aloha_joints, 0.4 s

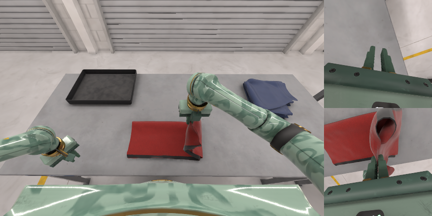R joints 45 28 -57 113 107 -141 120, 375 -120 1016, 0 0 -100, 1 -100 0, 4. L joints 16 79 -58 116 75 -68 -67, 258 400 891, 0 0 -100, -79 62 0, 16. Torso joints 466. Base. Head 0 54. Camera 103 -1 1493, 58 0 -81, 0 -100 0
[0.278, 1.375, -1.013, 2.019, 1.314, -1.180, -1.171, 0.15, 0.784, 0.484, -0.991, 1.975, 1.873, -2.454, 2.101, 0.04, 0.466, 0.000, 0.000, 0.000, -0.001, 0.948]

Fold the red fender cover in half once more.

[0.278, 1.374, -1.013, 2.021, 1.313, -1.183, -1.167, 0.15, 0.783, 0.486, -0.989, 1.976, 1.873, -2.454, 2.100, 0.02, 0.466, 0.002, 0.077, 0.000, 0.001, 0.948]
